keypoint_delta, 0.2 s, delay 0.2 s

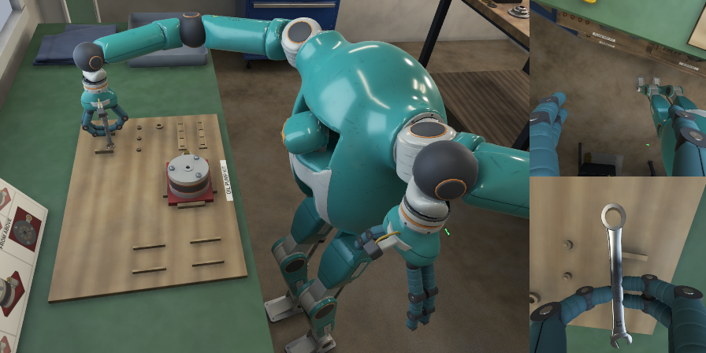R -395 765 936, 0 100 0, -92 0 -40, 8, tips 0 -13 128, 12 12 130, -12 12 130. L 237 557 358, -1 100 -1, -43 0 90, 126, tips 0 75 145, 12 -74 147, -12 -74 147. Base. Camera 822, 5 69 72, 100 -7 0

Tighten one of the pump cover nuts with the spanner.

R543487495485500504513499494t500509495i500491496m500491496 L500500500 B500500500
